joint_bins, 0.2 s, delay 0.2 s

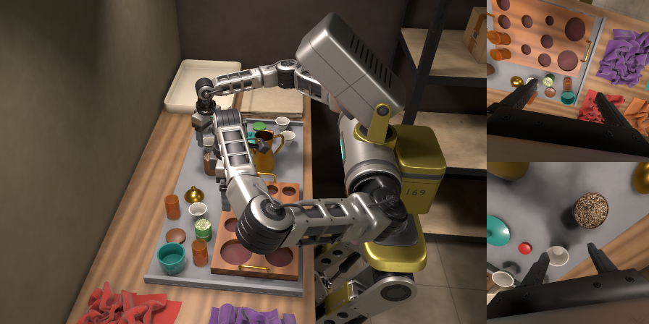R joints 81 49 -88 67 -94 83 -132, 536 -367 103, 1 -1 -100, 50 86 0, 74. L joints 113 32 -93 105 -69 94 -107, 392 95 295, 0 0 -100, 0 100 0, 110. Torso joints 373. Base. Camera 274 881 1063, 8 -76 -65, -99 -10 0

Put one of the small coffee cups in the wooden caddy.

124 126 128 118 129 125 120 171 128 128 128 128 128 128 128 255 128 128 128 128
